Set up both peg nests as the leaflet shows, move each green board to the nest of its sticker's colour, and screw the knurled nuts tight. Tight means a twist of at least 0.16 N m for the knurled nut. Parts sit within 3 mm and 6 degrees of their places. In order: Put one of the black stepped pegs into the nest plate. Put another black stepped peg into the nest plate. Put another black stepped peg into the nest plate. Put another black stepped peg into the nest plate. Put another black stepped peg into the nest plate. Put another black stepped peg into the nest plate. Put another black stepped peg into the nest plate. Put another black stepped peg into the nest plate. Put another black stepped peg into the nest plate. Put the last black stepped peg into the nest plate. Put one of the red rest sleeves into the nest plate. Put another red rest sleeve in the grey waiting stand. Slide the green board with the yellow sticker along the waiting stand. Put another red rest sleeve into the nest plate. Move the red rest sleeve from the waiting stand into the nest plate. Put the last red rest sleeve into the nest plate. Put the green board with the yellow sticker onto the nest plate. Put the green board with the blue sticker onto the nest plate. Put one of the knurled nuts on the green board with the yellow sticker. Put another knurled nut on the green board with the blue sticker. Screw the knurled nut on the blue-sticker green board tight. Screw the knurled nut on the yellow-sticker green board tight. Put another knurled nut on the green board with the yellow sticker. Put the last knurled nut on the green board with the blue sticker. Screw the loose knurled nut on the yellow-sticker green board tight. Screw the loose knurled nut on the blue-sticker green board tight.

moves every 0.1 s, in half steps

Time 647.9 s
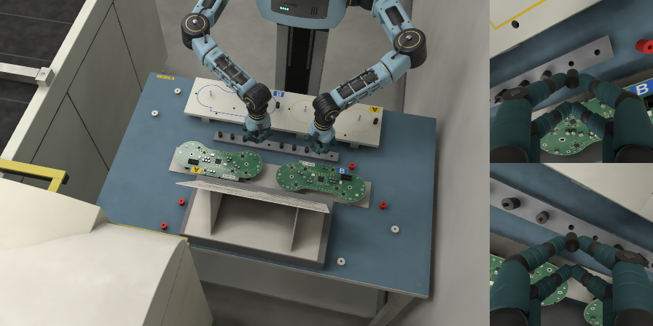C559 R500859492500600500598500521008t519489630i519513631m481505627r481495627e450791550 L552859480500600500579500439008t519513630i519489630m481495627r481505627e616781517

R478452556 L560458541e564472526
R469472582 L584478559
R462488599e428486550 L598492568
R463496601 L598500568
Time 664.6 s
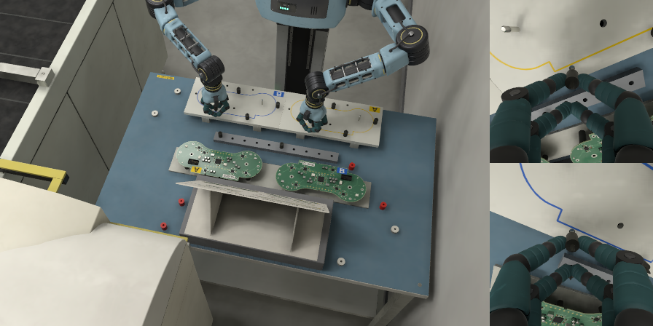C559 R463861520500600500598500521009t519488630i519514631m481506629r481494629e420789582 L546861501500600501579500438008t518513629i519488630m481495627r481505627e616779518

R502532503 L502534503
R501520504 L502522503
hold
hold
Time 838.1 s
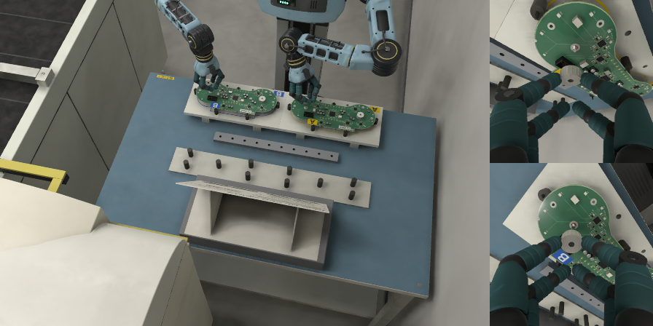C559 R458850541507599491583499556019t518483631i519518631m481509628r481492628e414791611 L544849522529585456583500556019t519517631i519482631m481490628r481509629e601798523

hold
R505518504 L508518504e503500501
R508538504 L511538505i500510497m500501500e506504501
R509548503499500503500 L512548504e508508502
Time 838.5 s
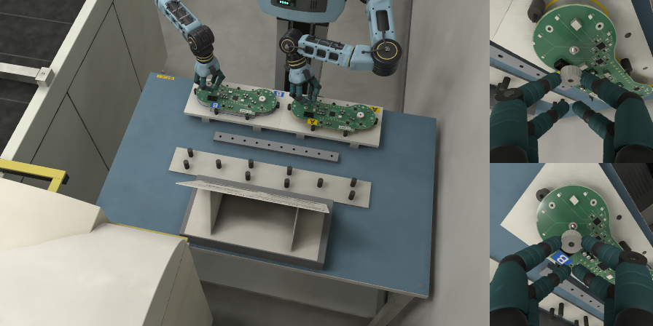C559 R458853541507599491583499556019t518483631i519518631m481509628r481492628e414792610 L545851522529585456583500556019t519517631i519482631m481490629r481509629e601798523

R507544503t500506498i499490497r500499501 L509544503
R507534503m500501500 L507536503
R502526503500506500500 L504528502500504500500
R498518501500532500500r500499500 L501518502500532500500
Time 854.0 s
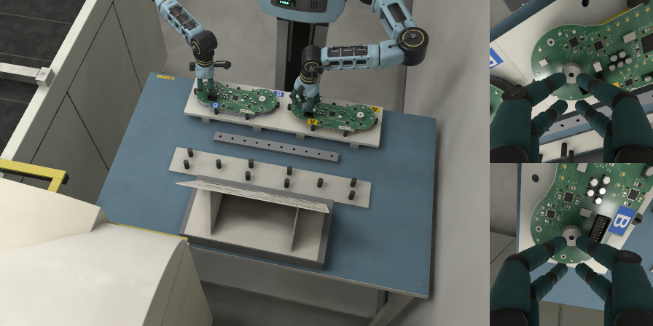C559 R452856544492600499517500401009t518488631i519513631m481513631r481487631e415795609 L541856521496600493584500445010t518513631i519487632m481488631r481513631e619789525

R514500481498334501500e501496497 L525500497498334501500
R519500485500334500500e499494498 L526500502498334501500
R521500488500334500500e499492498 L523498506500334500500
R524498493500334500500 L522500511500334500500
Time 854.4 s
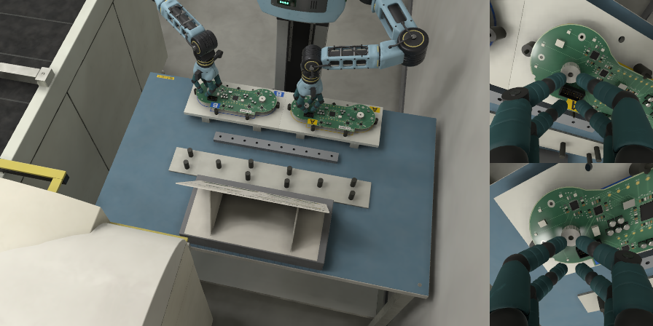C559 R455856541496600493588500452009t518488631i519513631m481513631r481487631e415794609 L545856521502600492595500531010t518513631i519487632m481488631r481513631e619790525

R523498499498334501500 L520500515500334500500
R524498503498334501500 L516500520500334500500
R523498509498336501500 L513500523500334500500
R523498513500336500500 L507500524500334500500e498514501
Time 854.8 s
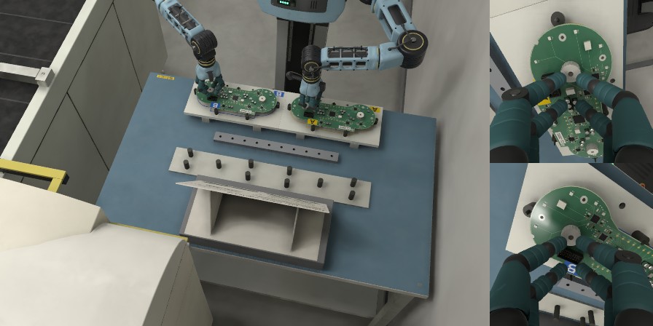C559 R458856541503600492592500538009t518488631i519513631m481513631r481487631e415794609 L548856524508600497535500593010t518513631i519487632m481488631r481513631e619793526

R520500518500334500500 L503500525500334500500
R515500521500334500500 L497498524500334500500
R510500525499334498500 L491498523500334500500
R506500523499346498500e501496497 L489502520500346500500
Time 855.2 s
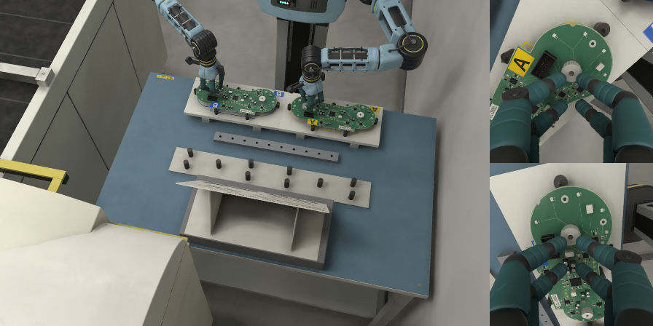C559 R461856543507600497539500592009t518488631i519513631m481513631r481487631e415794609 L548856527508600503459500591010t518513631i519487632m481488631r481513631e620795526

R504510517500388500500e499496496 L491512516500390500500
R501518509500448500500 L496520508500448500500
R503518498500528500500 L504518499500528500500
R502510489500594500500 L510510490500594500500e498490497
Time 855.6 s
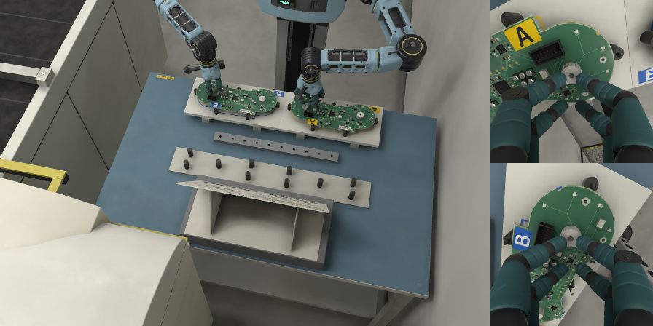C559 R461858545509600501488500599009t518488630i519513631m481513631r481487631e415794609 L546858529505600507419500559009t518512631i519487631m481488631r481513631e620797527

R498506482500638500500 L514508485500638500500e495486496
R494506480500658500500t501500501 L512508479502658499500i500501500e497482495
R488506482502664499500t501500500i500499500m500499499r500502499 L509508477501666497500e495486496
R483506485500668500500t501503499i500494498m500494498r500506498 L503506476501668497500e495484496
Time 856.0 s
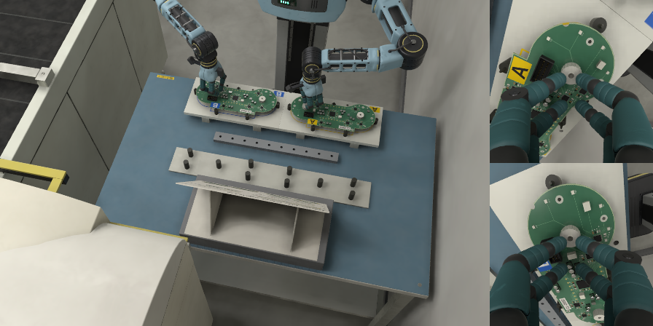C559 R461858542506600494559501580009t518487631i519512631m481512631r481488631e415794608 L548858526508600501482500598009t518512631i519487631m481488631r481513631e620795526

R479506490499668498500t500506498i500490496m500489496r500511496 L497506478499668498500i500501500e495482496
R477506494499670498500t500507498i500489496m500489496r500511496 L491506480499668498500t501501501
R476504500499668498500i500491496m500493497r500507497 L486506483499668498500i500502500
R476504504501668497500t501506498i500492497m500496498r500504498 L484506487499670498500
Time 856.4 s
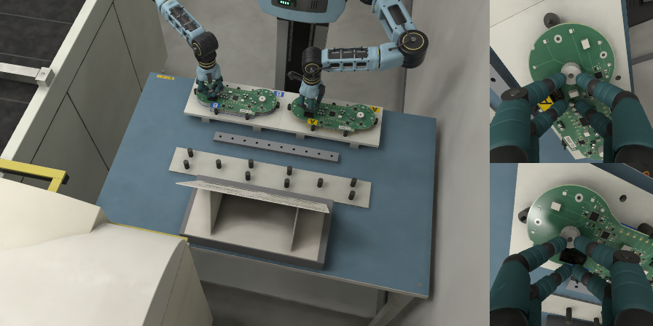C559 R457858540500600491600501504006t518488630i519510630m481506629r481494629e415795608 L547858522505600494565501576009t519512631i519487631m481488631r481513631e619792526

R478504510500668500500t501505499i500494498m500498499r500502499e501500497 L480506492499670498500e498488497
R480504516500670500500t501503499i500496499m500499500r500501500 L479508498499670498500e496486498
R484504523500670500500m500501500r500499500 L478508503499668498500i500501500e493488497
R488504525500670500500t501502499i500498499 L478508508499668498500e496492498
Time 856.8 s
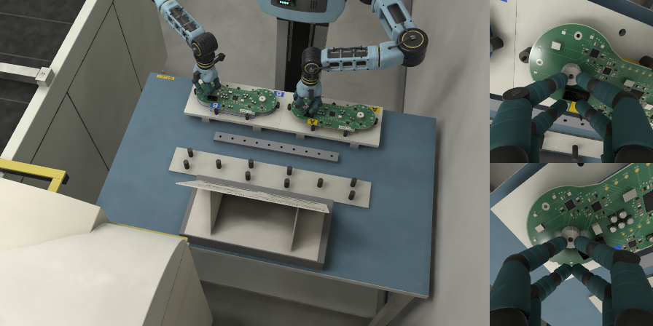C559 R453858542493600495565500424006t518488630i519511630m481507629r481493629e415795608 L543858520499600492600501496008t519512631i519488631m481488631r481513631e619790525

R494504526500668500500t500501500i500499500m500502501r500498501 L479508512498668501500e494494499
R497504527501668502500 L482508517498670501500e497494499
R501504526501668502500t500501500i500496499m500499500r500501500 L486506519498670501500i500499500e497494499
R505504525501668502500m500499500r500501500 L489506522498668501500t499501500e502494499
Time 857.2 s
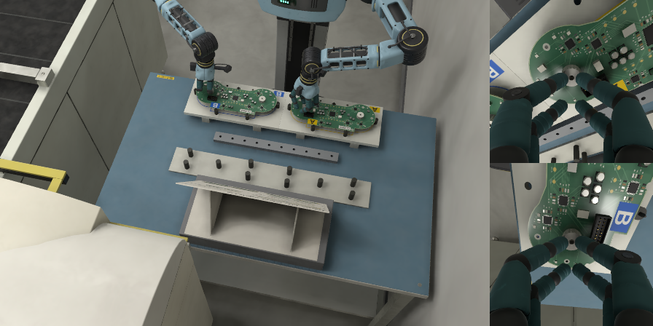C559 R453858545492600501493500400006t518489630i519512630m481509630r481491630e415795608 L540858522494600495568500427007t519512631i519489631m481488631r481513631e619788525

R510504522501668502500i500497499m500501500r500499500 L494506523500668500500e502496499
R515504521501668502500t500499500i500499499 L499506527500668500500e499494498
R518504519503668501500i500499500m500502501r500498501 L504506527501670502500t500501501i500498501
R522504514502668499500t500498501m500502501r500498501 L508506526501668502500
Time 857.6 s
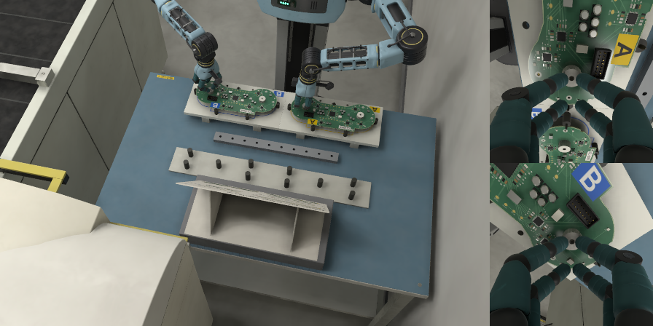C559 R455858548496600507412500453007t518489630i519512630m481509630r481491630e415797608 L540858526493600502474500403008t518513631i519489630m481488631r481513631e618787525

R523504509502670499500t500500501i500497500m500499500r500501500 L514506524501668502500
R523504506502658499500t500501500i500496499m500497499r500503499 L516506520501658502500i500497501e494498499
R517504503503614501500m500498499r500502499 L513506515501614502500
R512504504503566501500t500499500i500497500m500500499r500500499 L510506510503566501500t499501501
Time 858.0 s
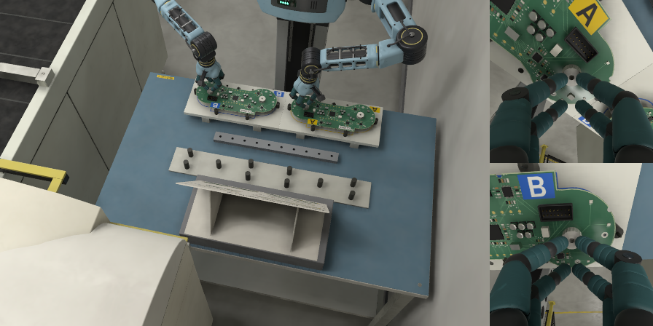C559 R458858549503600507406501533006t519489630i519512630m481508630r481492630e415797609 L541858529496600507412500453008t519512631i519488631m481488631r481513631e618786525

Ri500499500m500502500r500498500 Li500497501
hold
R503504505 Li500497502
Rt500501500i500497499m500499500r500501500
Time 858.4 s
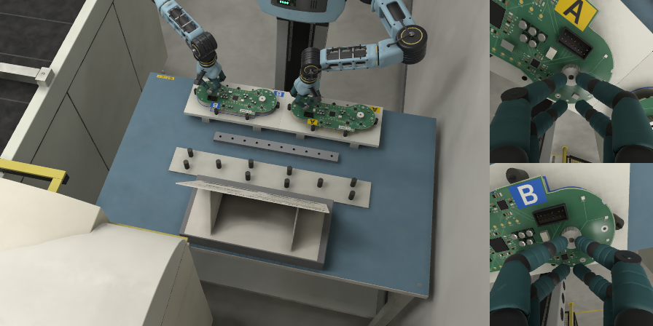C559 R459858549504600507410500544006t519489630i519512630m481510630r481490630e415797609 L542858529497600508407500464008t519512631i519488631m481488631r481513631e618786525

R501502504502490499500t500502499i500494498m500496499r500504499 L502504503503492501500
R495494506502450499500t500503499m500495498r500505498 L496496501501452502500t499502501
R490486507502406499500m500497499r500503499 L491488497501408502500
R483484504500372500500t500502499i500495498 L489488491500372500500e503496501
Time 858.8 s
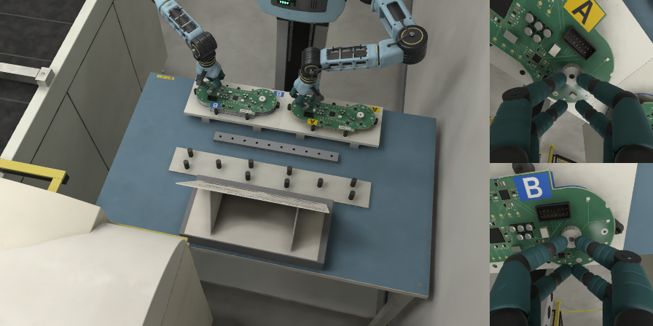C559 R458858549503600508403500525007t519489630i519512630m481507629r481493629e415797609 L541858529495600507415500447011t518513632i519486632m481488631r481513631e618786525

R481486501500356500500i500495499m500499500r500501500 L490490485500356500500i500500499e500494500
R481494496500350500500t500497502i500504502m500505502r500494502 L493494483500350500500t501499500i500502499
R482498491500348500500e499496496 L495498482500348500500t501499499
R484500487500346500500e499494496 L498498480501346502500
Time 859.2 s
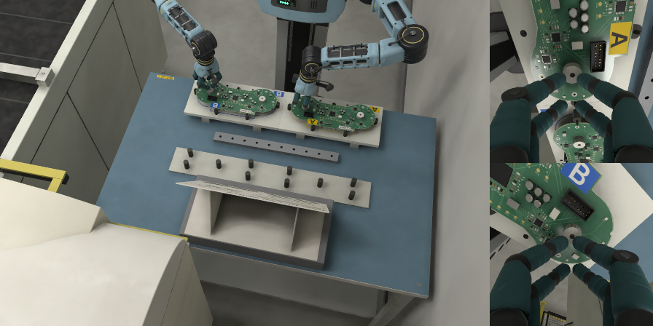C559 R455856549496600507414501449005t519489631i519510630m481510630r481490630e415796609 L539857526492600502478500402010t518513632i519487632m481488631r481513631e619786525

R487500485500346500500r500498501e499492496 L502500479500346500500
R490498482498346501500 L508500480500346500500
R495498482500346500500m500501500 L513500484500348500500
R501498480498346501500 L517500486498348501500
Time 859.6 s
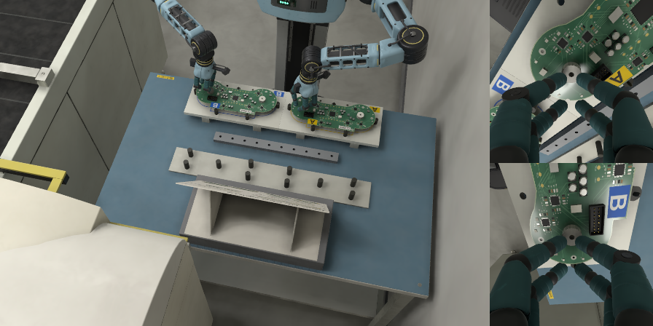C559 R452856546492600502479500402008t519488631i519512631m481512631r481487631e415795609 L540857522493600495557500418010t519513631i519487631m481488631r481513631e619787525

R505500479500346500500 L519500489498348501500e503506501
R509500482498346501500 L522500492498346501500e500504500
R512500482498348501500 L522498497500346500500e497506499
R517498486498348501500 L523498501500346500500e497508499
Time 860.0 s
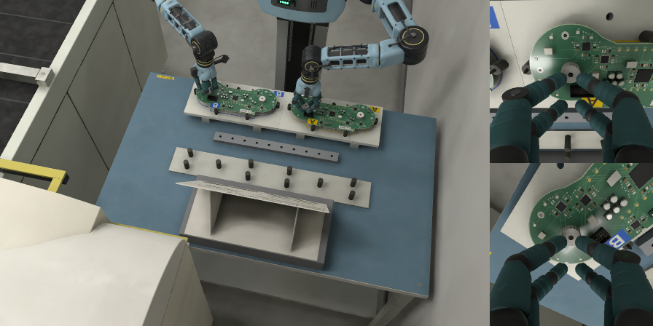C559 R453857542493600495558500419008t519488631i519512631m481512631r481487631e415795609 L543857521499600491599500486010t519513631i519487631m481488631r481513631e619788525

R519498489500346500500 L523498506500346500500e497506499
R522498492500346500500 L522500511500346500500
R522498497500346500500 L520500515500348500500
R523498501498346501500 L517500518500348500500
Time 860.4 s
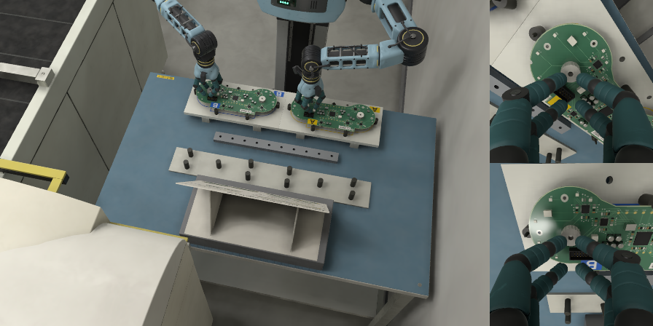C559 R456857541499600492599500488008t519488631i519512631m481512631r481487631e415795609 L546857522505600494577500564010t519513631i519487631m481488631r481513631e619789525

R523498506498346501500 L514500520500348500500
R522500511498346501500 L510500522500346500500e498512501
R520500515500348500500 L504500524500346500500e498512501
R517500518500348500500 L500500524499346498500e500510500
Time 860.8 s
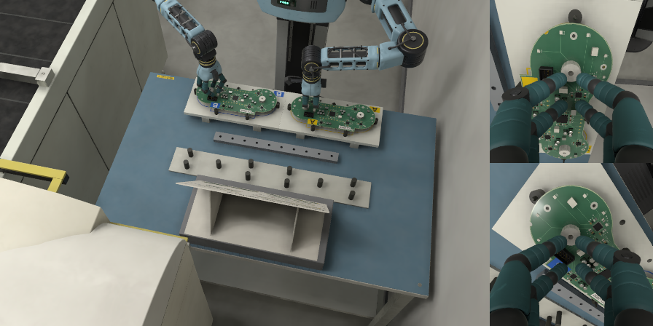C559 R460857542505600493576500565008t519488631i519512631m481512631r481487631e415795609 L548857525508600500506500600010t519513631i519487631m481488631r481513631e619791526

R514498520500346500500 L496500522500346500500e501514502
R509498523500346500500 L492500520500348500500e501512502
R506500523500356500500 L490502517500358500500
R502510518500398500500 L492510513500398500500
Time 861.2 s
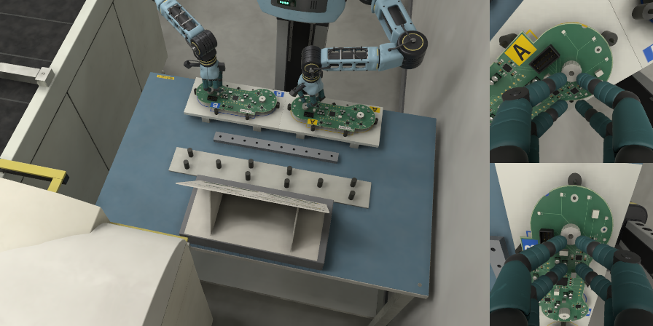C559 R461856545508600499505500600008t519488631i519512631m481512631r481487631e415794609 L547857528506600506431500572010t519513631i519487631m481488631r481513631e619793526

R501518509500452500500 L497518507500452500500
R501518497500530500500 L504516499500530500500
R501512487500594500500e499498498 L512512492500594500500
R498508482500638500500t500499500 L514508485500638500500
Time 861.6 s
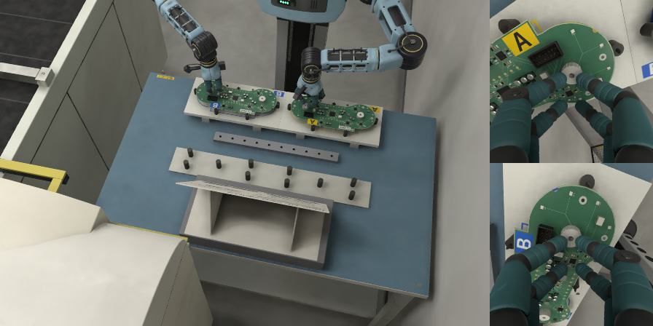C559 R461858545508600499500501600008t519488631i519512631m481512631r481487631e415795609 L547858528506600506428500569009t519513631i519487631m481488631r481513631e619794526

R494508480502658499500 L511508480500658500500e493488497
R488506482501666497500i500501500 L507506478501666497500e495486496
R484506484499668498500 L501506477501668497500i500501500e492482496
R480506489499668498500 L497506478501668497500t500500501e495484496
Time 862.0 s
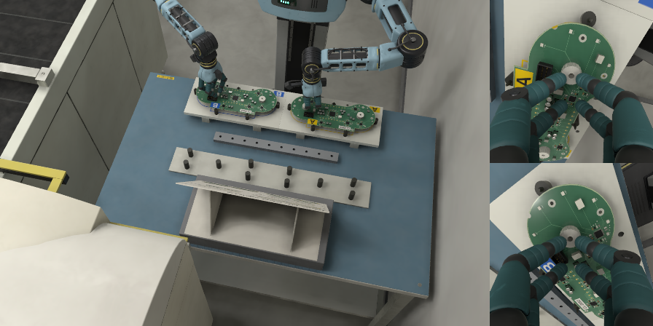C559 R460858541505600493575501566008t518487631i519512631m481512631r481488631e415795608 L548858525508600499505500600009t519512630i519487631m481488631r481513631e619792526

R477506494500668500500i500502501 L491506480499668498500e498482497
R476506500499670498500 L486506483499668498500t500501501
R476506504499670498500 L484506487499670498500
R478506510499670498500 L480506492499670498500
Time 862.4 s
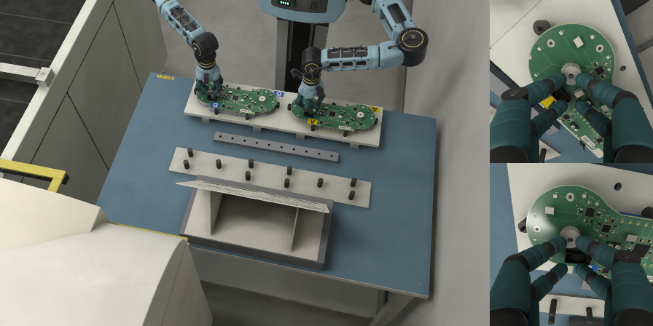C559 R456858540498600492598501482008t518488631i519512631m481512631r481488631e415796608 L546858521504600493581501559009t518512631i519487631m481488631r481513631e619789525

R480506516500668500500e501500497 L478506496499670498500e497488499
R483506521500668500500t501499501i500502501 L478506503499668498500i500501500e499488498
R487506523500668500500 L478506508499668498500i500501500e496486498
R493506525500670500500 L479506512500668500500e499490498
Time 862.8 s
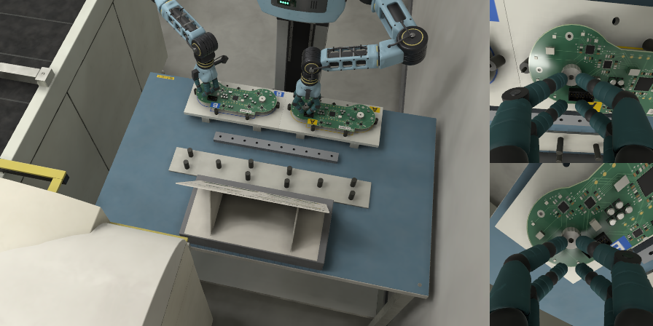C559 R453858543493600496548500412008t518489631i519513631m481512631r481488631e415796608 L542858521497600492596500474007t519512631i519488631m481488631r481513631e619787525

R498506526500670500500 L481506515498668501500t500502501e497496499
R504506527500668500500 L485506517498668501500e497496499
R508506526501668502500t501497502 L490506521498670501500e497498499
R511506524501668502500 L494506523498670501500i500499501e497498499
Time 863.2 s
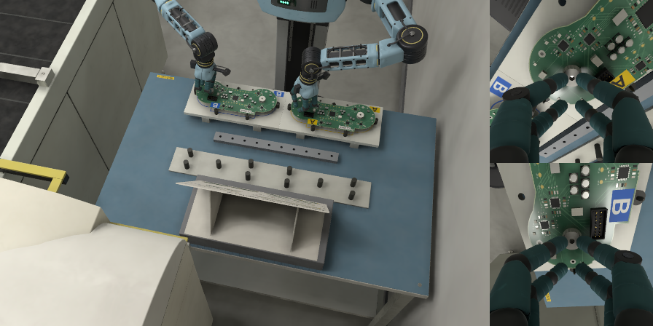C559 R453858547493600503461500408009t519489631i519513631m481512631r481488631e415796608 L540858523493600497540500408007t519512631i519489631m481488631r481513631e618786525

R515506521501670502500i500500501 L498506526501670502500i500498501e496496498
R519506516501670502500t500496501 L504506524501668502500
R521506512503668501500 L509506523501668502500
R525506507502668499500t500496501 L513506523501668502500
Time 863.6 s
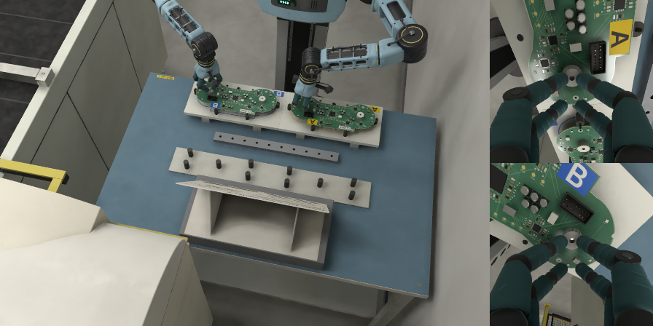C559 R456858549498600507404500473009t519488631i519513631m481512631r481488631e415797609 L540858527493600504453500412007t519512631i519489631m481488631r481513631e618785525

R522506504502656499500 L516506520501656502500i500497501e499502498
R518506502502614499500 L513506515503614501500e499500498
Ri500499500 L508506512503566501500t499502502e497498499
Rt499501499
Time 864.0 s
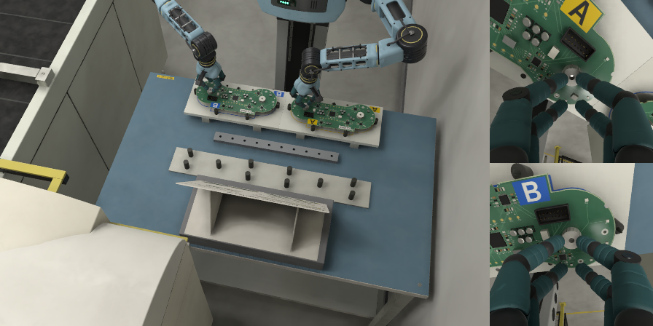C559 R458858549503600507407500536012t519485632i519513631m481512631r481488631e415797609 L542858529497600507409500458007t519512631i519489631m481488631r481513631e618785525

R503506505502512499500 Li500497501
R503504505t499502499
Li500498500
Lt500503501i500499500
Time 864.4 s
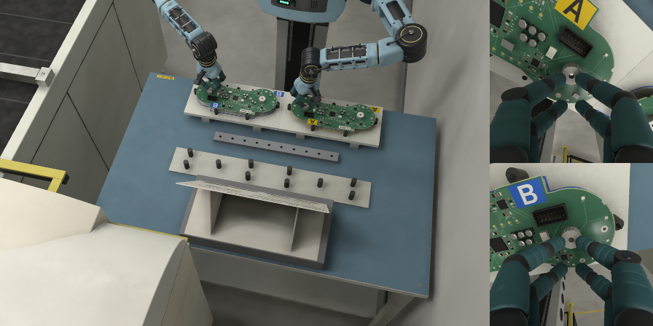C559 R458859549504600507410500544010t518486631i519512631m481512631r481488631e415797609 L542858529497600508406500465009t518512632i519486632m481488631r481513631e618785525

R502502503502490499500t500502500 L501504502502490499500i500501500
R496494505502446499500 L496496498500448500500
R489486505502398499500 L491488494500400500500t500503501
R482486502500360500500 L488486486501362502500e504498502
